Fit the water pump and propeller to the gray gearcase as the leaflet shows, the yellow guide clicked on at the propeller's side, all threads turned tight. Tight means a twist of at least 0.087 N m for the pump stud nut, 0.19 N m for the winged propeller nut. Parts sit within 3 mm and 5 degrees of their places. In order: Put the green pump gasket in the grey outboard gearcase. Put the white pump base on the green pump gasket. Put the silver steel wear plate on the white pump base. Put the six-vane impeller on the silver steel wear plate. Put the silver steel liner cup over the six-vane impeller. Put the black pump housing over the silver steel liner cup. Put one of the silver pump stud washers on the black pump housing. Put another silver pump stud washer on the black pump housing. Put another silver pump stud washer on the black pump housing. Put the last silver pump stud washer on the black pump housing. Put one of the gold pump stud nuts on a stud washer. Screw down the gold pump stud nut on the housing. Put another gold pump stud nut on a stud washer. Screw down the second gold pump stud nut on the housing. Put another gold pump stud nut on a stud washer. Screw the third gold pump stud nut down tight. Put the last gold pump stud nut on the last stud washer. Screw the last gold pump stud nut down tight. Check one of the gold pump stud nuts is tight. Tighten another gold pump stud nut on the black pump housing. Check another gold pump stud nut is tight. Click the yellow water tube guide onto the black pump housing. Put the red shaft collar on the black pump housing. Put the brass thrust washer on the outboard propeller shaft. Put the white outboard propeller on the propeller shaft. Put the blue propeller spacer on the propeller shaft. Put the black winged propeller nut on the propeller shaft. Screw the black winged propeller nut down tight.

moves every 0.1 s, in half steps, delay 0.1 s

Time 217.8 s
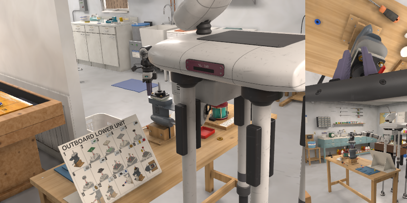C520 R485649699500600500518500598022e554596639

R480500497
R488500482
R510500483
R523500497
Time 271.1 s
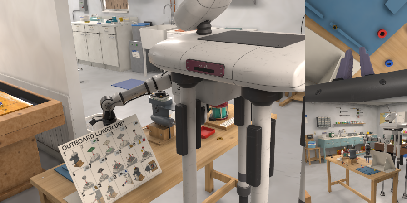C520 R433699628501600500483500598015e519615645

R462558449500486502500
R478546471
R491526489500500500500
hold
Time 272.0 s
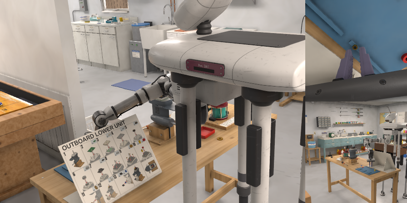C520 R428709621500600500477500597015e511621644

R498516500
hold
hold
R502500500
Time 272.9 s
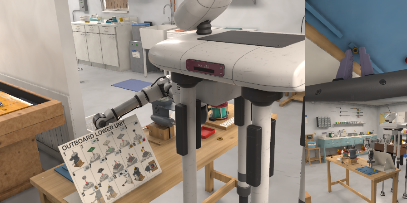C520 R428712620500600500478500598010e511623644

hold
hold
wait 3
R503470506
R510440517
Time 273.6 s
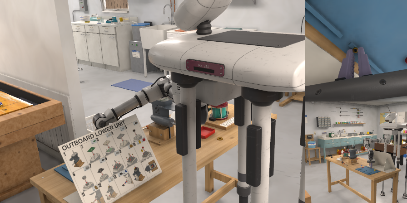C520 R428712621500600500478500598009e511623644

R523412543500496500500
R536404565500494500500
R544400580500494500500
R548404583500494500500
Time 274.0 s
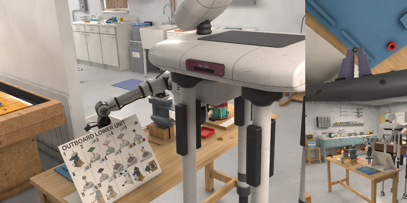C520 R432696628500600500476500597009e519613645

R550404581500494500500
R556404578500494500500
R563406573500494498500
R569408570500494498500
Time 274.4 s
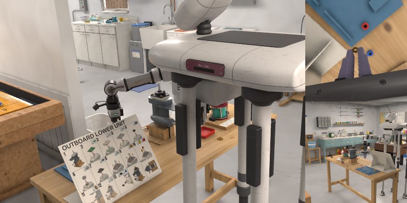C520 R442676645499600500472500596009e533603644

R574408566500494500500
R578410563500492500500
R581410559500492500500
R583412557500494498500
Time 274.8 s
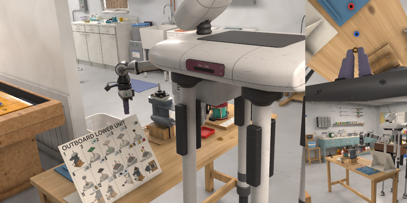C520 R457657659499600500467500595009e547595640

R585414558500494498500
R587416556500492498500
R591420558500492500500
R593424561500492500500
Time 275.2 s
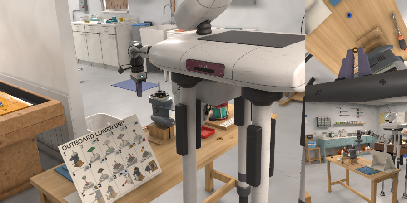C520 R475639671500600500462500593009e558589635

R596434565500494498500
R600450570500494498500
R599486578500494498500
R590524579500494498500
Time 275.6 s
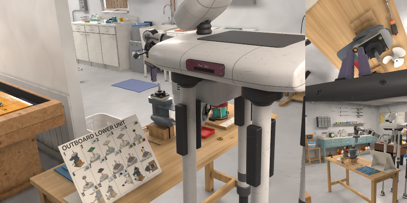C520 R494625684500600500458500591009e566587631

R565568559
R538592535500498500500
R516586516
R505564505
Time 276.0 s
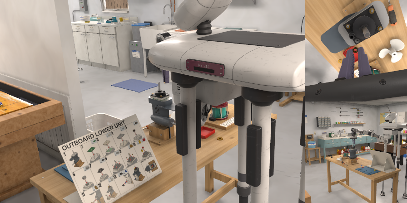C520 R508636697500600499455501589009e570594632

R500534500
hold
hold
hold
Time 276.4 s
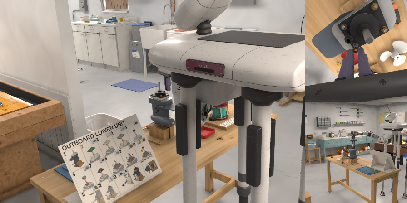C520 R509644697500600500455500589009e572598632

hold
R498508500
R498516500
R498522500
R500520500
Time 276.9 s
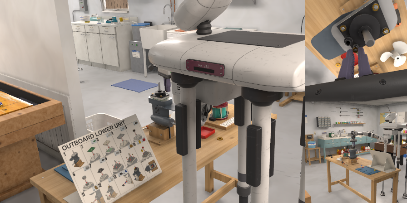C520 R509646697500600500455500589009e572599632

R500512500
hold
hold
R500506500
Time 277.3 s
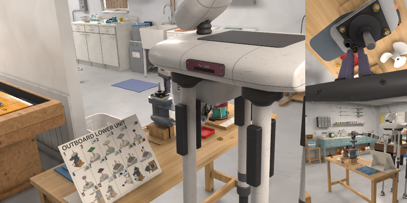C520 R509648697500600500455500589009e572600633

R500504502
R502504502
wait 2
R504504499
R502504498
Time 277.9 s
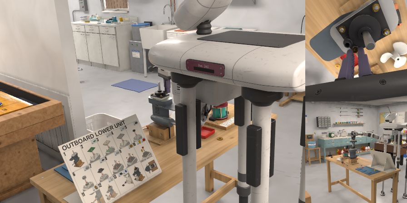C520 R509648697500600500455500589009e572600633

R500502498
hold
R498500500
hold
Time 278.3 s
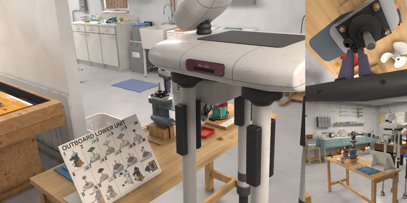C520 R509648697500600500455500589009e572600633

hold
R500500500
hold
R500502500
R500504500
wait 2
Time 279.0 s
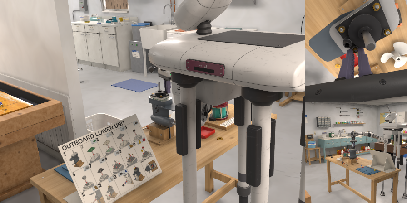C520 R509648698500600500455500589009e572600633

hold
R501502496500548500500
R501502494500588500500
R499502496500572500500
R498502498500530500500
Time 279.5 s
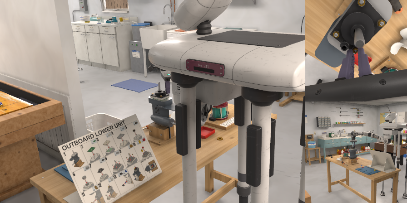C520 R509648697500600500491500600009e572599632

hold
hold
R500498498
R498494498
hold
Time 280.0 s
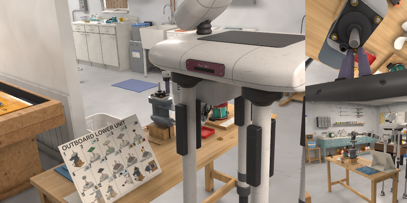C520 R509648697500600500497500600009e572598632

hold
hold
R498494498500500500513
hold
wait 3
